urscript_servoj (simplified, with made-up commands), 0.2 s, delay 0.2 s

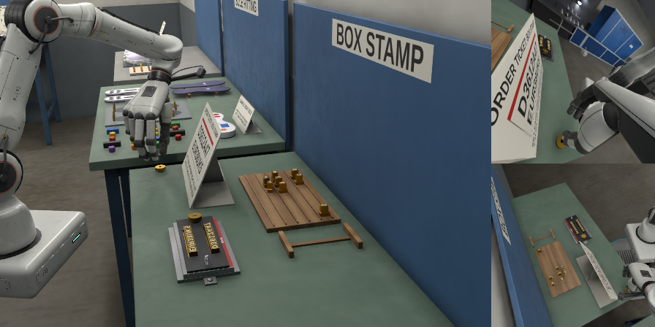R joints -60 23 91 -59 130 116, 337 345 70, 0 -4 -100, -21 -98 4, 40, tips 21 36 176, 34 97 178, 9 97 178, -14 57 94, -30 56 84. Torso joints 356. Base. Camera 810 -1025 563, -15 92 -35, 99 15 -4
servoj([-1.0440, 0.4026, 1.5860, -1.0353, 2.2769, 2.0211])
rq_move(180)
set_thumb([0.021, 0.036, 0.176])
set_index([0.034, 0.097, 0.178])
set_middle([0.009, 0.097, 0.178])
set_ring([-0.014, 0.057, 0.094])
set_little([-0.030, 0.056, 0.084])
set_torso([0.356])
set_base([0.000, 0.000, 0.0000])

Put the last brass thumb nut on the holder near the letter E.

servoj([-1.1331, 0.4371, 1.5488, -1.0447, 2.2299, 1.9764])
rq_move(179)
set_thumb([0.021, 0.035, 0.176])
set_base([0.000, 0.000, 0.0002])
